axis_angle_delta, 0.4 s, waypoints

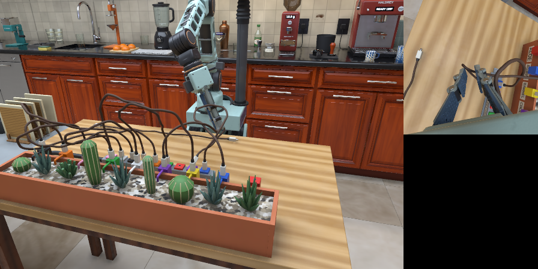R 530 160 132, 15 44 -89, 81 46 36, 22. Base. Camera 1402 372 508, -87 -26 -42, -28 96 -2

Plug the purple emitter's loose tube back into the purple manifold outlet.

position: -8.4 -2.1 5.6; rotation: -0.73 0.64 0.25 0.1
